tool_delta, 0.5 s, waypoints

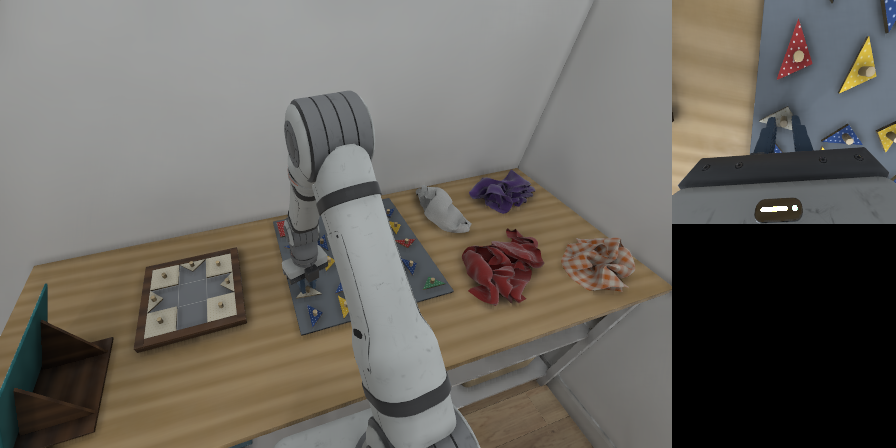R -79 740 534, 0 100 1, 84 0 55, 22. Base. Camera 1577, 0 68 73, 100 0 0

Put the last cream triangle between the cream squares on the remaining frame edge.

R500500509
